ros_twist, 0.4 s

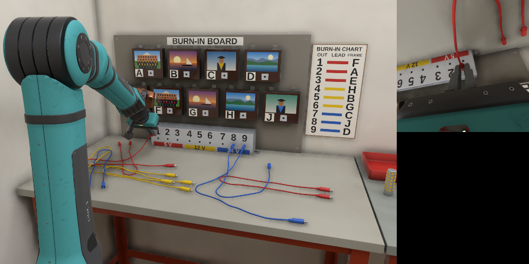R 734 238 877, 71 10 -70, -14 99 0, 10. Camera -325 -465 1277, 86 41 -30, 43 -90 -1

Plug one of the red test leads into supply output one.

twist: {linear: {x: 0.006, y: 0.002, z: -0.030}, angular: {x: 0.00, y: 0.00, z: 0.02}}
gripper: {position: 0.000}
